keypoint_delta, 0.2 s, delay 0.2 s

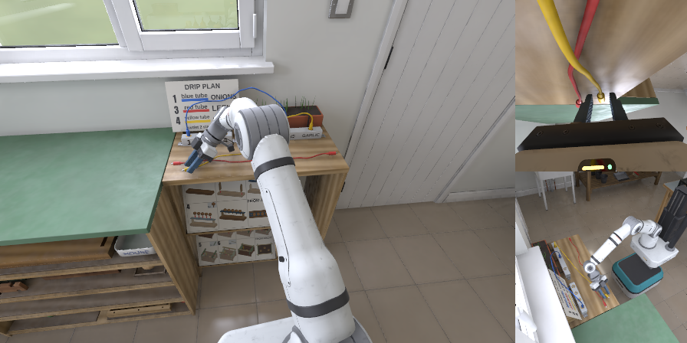R -251 550 645, -64 70 -31, 43 -1 -90, 30. Camera 566, 0 66 75, 100 0 0

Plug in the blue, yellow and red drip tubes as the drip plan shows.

R500500500513500473487501527
